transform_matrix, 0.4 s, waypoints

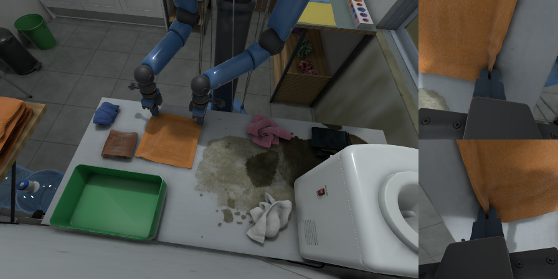R 327 -311 769, 9 -1 -100, 99 -9 9, 3. L 342 -90 768, 9 -1 -100, -99 7 -9, 3. Base. Camera 823 6 1540, -45 -5 -89, -14 99 2
right matrix: 0.086 0.993 0.085 0.327 0.996 -0.085 -0.010 -0.311 -0.002 0.086 -0.996 0.769; gripper: 0.003
left matrix: -0.075 -0.994 0.085 0.342 -0.997 0.074 -0.011 -0.090 0.004 -0.086 -0.996 0.768; gripper: 0.003
base: 0.000 0.000 0.000

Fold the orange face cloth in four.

right matrix: 0.079 0.993 0.090 0.358 0.997 -0.078 -0.009 -0.317 -0.002 0.090 -0.996 0.819; gripper: 0.000
left matrix: -0.072 -0.994 0.084 0.373 -0.997 0.072 -0.008 -0.095 0.002 -0.084 -0.996 0.818; gripper: 0.000
